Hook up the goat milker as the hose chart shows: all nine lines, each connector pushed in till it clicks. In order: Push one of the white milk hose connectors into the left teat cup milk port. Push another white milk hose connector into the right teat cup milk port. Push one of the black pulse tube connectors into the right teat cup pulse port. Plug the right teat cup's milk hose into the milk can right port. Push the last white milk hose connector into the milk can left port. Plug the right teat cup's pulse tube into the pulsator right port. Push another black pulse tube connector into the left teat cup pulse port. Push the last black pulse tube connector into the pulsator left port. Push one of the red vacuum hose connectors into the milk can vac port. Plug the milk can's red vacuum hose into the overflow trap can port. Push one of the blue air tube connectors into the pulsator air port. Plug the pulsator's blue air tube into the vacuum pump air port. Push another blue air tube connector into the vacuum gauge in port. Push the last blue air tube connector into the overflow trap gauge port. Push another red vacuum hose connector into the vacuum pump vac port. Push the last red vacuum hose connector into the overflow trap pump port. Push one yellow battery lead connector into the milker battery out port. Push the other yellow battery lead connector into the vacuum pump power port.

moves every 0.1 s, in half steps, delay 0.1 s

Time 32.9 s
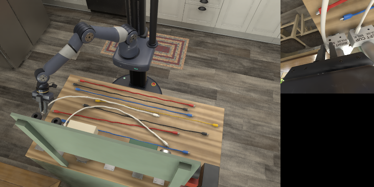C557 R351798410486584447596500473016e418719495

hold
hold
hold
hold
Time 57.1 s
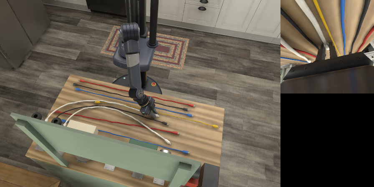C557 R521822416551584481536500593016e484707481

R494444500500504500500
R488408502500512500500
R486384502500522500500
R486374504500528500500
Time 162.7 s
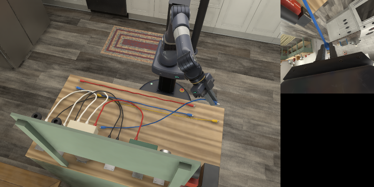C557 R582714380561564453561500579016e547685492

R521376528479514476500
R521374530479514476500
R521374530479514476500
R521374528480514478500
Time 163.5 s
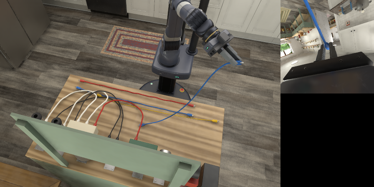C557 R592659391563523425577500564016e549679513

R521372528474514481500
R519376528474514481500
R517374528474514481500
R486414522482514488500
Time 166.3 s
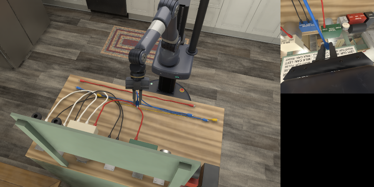C557 R491747389497582443600500494016e532685497

R462616499508514500500
R468614499502514500500
R468620499500514500500
R470618497500514500500
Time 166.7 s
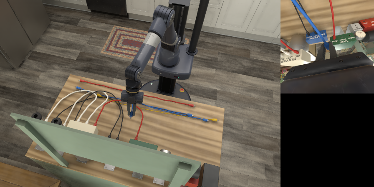C557 R483774388491584447599500483016e526690488

R472616495500512500500
R472600481500510500500
R471570461500508502500
R477538453498506502500
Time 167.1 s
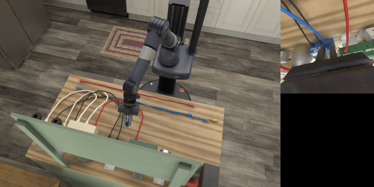C557 R476796383487584448597500476016e519699476

R487516460
R493500476
R498496492500500500500
R500496500
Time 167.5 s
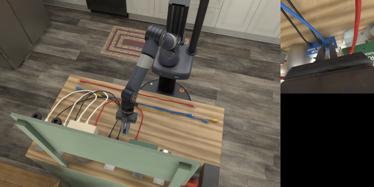C557 R474798377486584447597500474016e517704472

hold
hold
R500498502
hold
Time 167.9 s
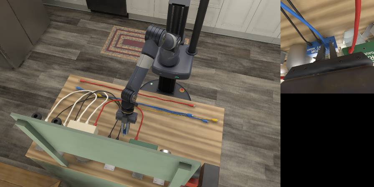C557 R474798377486584448597500474016e517704472

hold
hold
hold
hold
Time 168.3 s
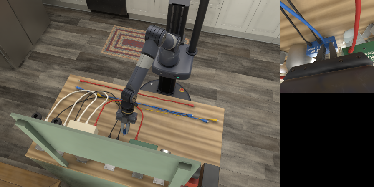C557 R474798377486584448597500474016e517704471

hold
R502498502
hold
hold
hold
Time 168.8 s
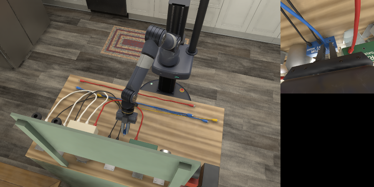C557 R475798377486584448597500474016e517704471

hold
hold
R502514502
R506530500
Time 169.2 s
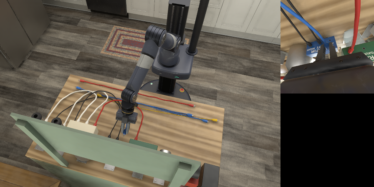C557 R475799377486584448597500474016e517704471

R508542496
R506546494
R504542490
R504532488
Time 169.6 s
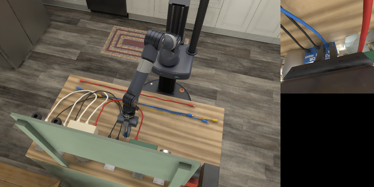C557 R476809375486584448597500474016e516709467

R502518486
R498508486
R496502488
R496498488
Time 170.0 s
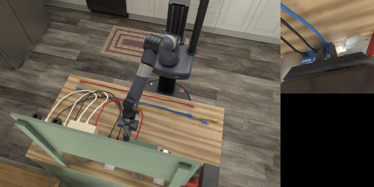C557 R476812372486584448597500474016e515712464

R496496486
R496498486
R496498484
R496498482
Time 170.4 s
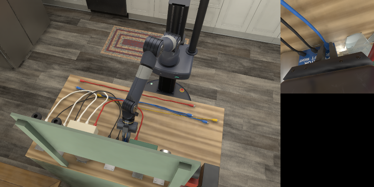C557 R475812369486584448597500474016e514715462

R496498482496500500500
R494500478494500502500
R494498480498500502500
R496498486504500500500
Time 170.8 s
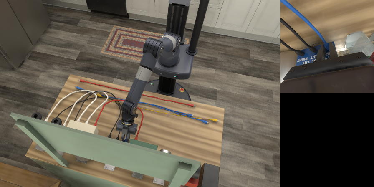C557 R475812367486584448597500474016e514716461

R496498492
R498498496496500502500
R498498498494500502500
hold
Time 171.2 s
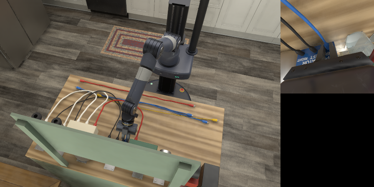C557 R475812367486585448597500474016e514716461

hold
R498498496
hold
hold
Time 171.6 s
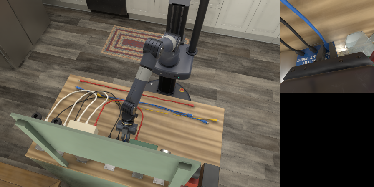C557 R475812367486584448597500474016e514716461

hold
R500500500500500500500
hold
hold
hold
R500498502
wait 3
R500498502500500500510
R500498502500500500508
